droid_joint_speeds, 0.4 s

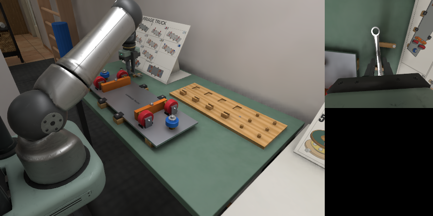R joints -17 60 48 68 -44 69 -38, 530 431 0, 0 0 -100, 97 22 0, 22. Torso joints 475. Base. Camera 27 -465 423, 53 65 -55, 78 -62 1

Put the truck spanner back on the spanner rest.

[0.05, -0.13, 0.13, -0.04, 0.03, 0.20, -0.02, 0.44, 0.001, 0.000, 0.000, 0.000]
